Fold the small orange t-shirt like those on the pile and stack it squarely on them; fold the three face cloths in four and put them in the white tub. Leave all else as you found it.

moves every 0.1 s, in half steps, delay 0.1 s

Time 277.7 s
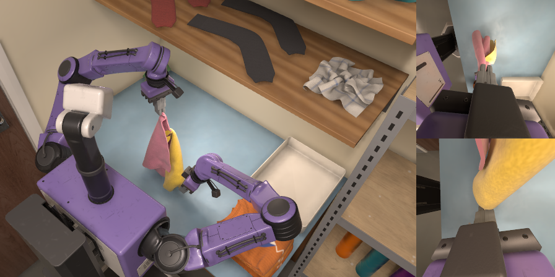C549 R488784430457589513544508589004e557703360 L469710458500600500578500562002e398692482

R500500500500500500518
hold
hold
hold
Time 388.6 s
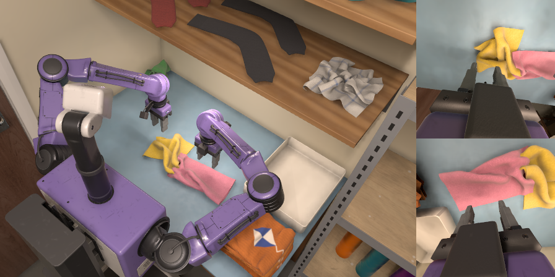C549 R509771454500600499417501556058e549705381 L462763490500600499577500436039e381689480

hold
hold
hold
hold
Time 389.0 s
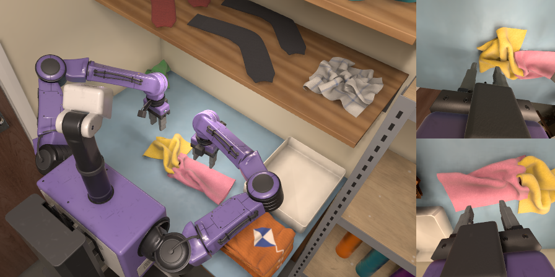C549 R508771453500600499415500552061e548705381 L461763491499600500577500436039e380689480

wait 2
R499508497
R494518492500500500497
R489536482e510522495
R485552476
R484564473502498501500
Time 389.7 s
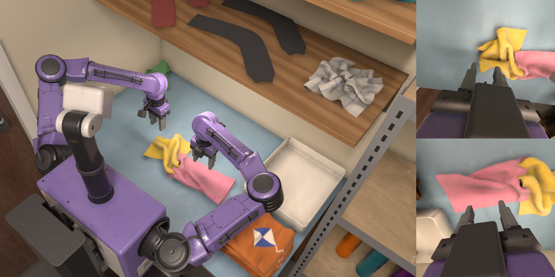C549 R507774452500600499415500552058e549707381 L461763491499600500577500436039e380689480

R485566476
R489564482
R492556487
R494548492
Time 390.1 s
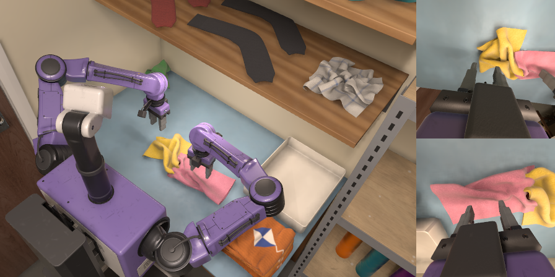C549 R505784448500600500414500552058e551712381 L461763491499600500577500436039e380689480

R497538495
R498526499
R500518500
R500508500500500500497
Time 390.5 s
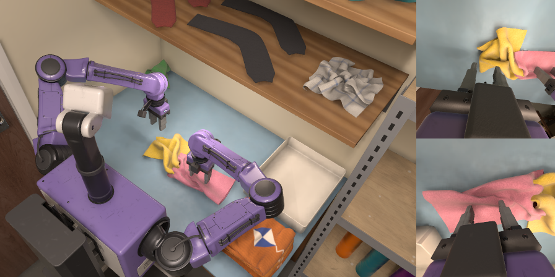C549 R504790448500600500414500552058e551714381 L461763491499600500577500436039e380689480

R500504500500500500508
hold
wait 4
R500504500
R500506500
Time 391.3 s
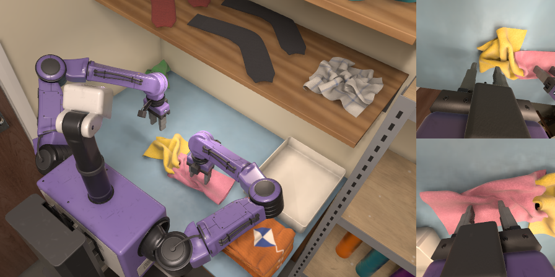C549 R504791448500600500414500552056e551714381 L461763491499600500577500436039e380689480

R500508500
R500508500
R501508498
R501510498
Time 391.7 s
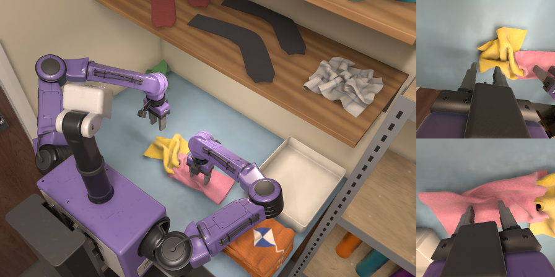C549 R504792448500600500414500552056e551715382 L461763491499600500577500436039e380689480

R500510500
R500510500
hold
R500506500
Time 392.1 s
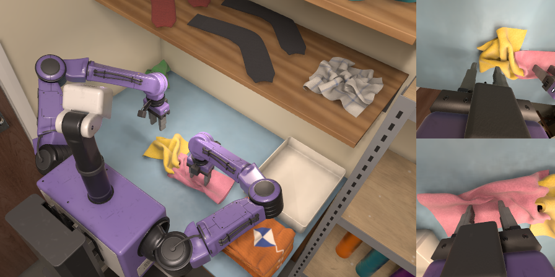C549 R504793448500600500414500552056e551715382 L461763491500600500577500436039e380689480

hold
hold
R501506498500500500493
hold
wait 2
